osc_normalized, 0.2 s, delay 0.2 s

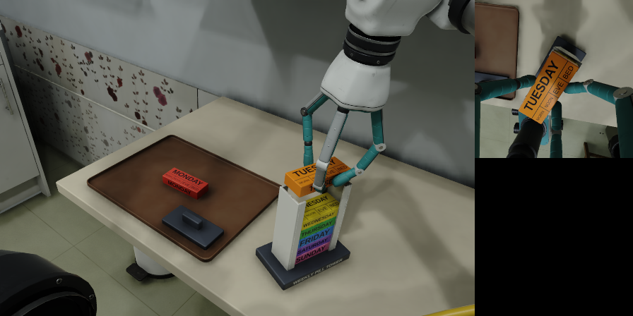R 518 -217 991, 6 11 -99, -50 -86 -13, 37, tips 0 -34 199, 14 14 197, -15 13 197. Camera 50 -319 1337, 72 39 -57, 50 -87 4

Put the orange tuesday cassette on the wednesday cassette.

[-0.002, -0.002, -0.031, 0.000, 0.000, 0.000, 0.75, 0.000, 0.000, 0.000, 0.000, 0.000, 0.000, 0.000, 0.000, 0.000]
